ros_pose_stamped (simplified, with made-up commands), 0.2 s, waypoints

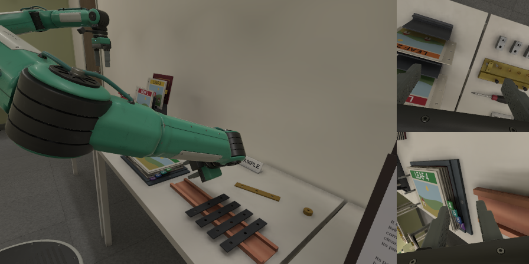R 529 -487 62, 8 76 -64, -7 -64 -77, 36. L 543 197 363, 0 0 -100, 0 100 0, 110. Base. Camera 97 -930 395, 69 66 -31, 70 -71 6
right_pose: {position: {x: 0.5287, y: -0.4867, z: 0.0616}, orientation: {x: -0.904, y: 0.051, z: -0.021, w: 0.423}}
right_gripper: {position: 0.0363}
left_pose: {position: {x: 0.5433, y: 0.1966, z: 0.3635}, orientation: {x: 0.000, y: -1.000, z: -0.001, w: 0.001}}
left_gripper: {position: 0.1100}
base: {forward: 0.0000, left: 0.0000, turn_left: 0.000}

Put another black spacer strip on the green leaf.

right_pose: {position: {x: 0.5197, y: -0.5168, z: 0.0561}, orientation: {x: -0.946, y: 0.050, z: -0.013, w: 0.321}}
left_pose: {position: {x: 0.5432, y: 0.1966, z: 0.3635}, orientation: {x: 0.000, y: -1.000, z: 0.000, w: 0.000}}
base: {forward: 0.0001, left: 0.0001, turn_left: 0.000}
